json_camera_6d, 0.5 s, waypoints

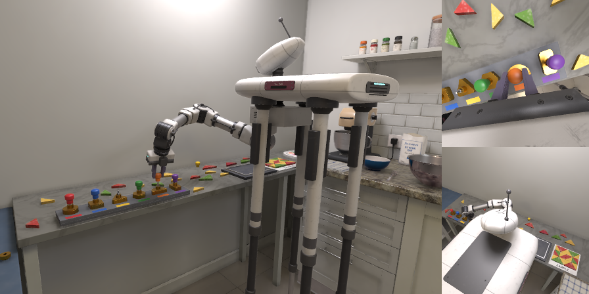R -281 124 1200, -23 85 48, 84 -8 54, 28. Base. Camera 1320, 2 -98 -19
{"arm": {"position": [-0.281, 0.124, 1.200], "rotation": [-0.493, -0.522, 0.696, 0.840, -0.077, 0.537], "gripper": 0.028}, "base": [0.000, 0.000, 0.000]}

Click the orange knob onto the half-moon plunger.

{"arm": {"position": [-0.281, 0.132, 1.202], "rotation": [-0.494, -0.522, 0.695, 0.839, -0.076, 0.539], "gripper": 0.000}, "base": [0.000, 0.000, 0.000]}
